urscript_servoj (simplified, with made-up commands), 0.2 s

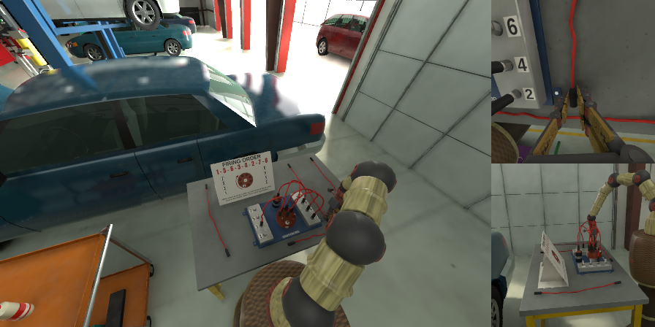R joints 57 39 41 66 1 43 123, 351 -495 20, -9 15 -98, -2 -99 -15, 17. Torso joints 384. Base. Camera 54 157 1010, 66 -22 -71, -32 -95 0
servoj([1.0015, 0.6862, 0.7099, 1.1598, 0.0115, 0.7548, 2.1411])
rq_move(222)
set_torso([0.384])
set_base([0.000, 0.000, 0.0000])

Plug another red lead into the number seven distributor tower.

servoj([1.0009, 0.6337, 0.7032, 1.1908, 0.0113, 0.7816, 2.1421])
rq_move(255)
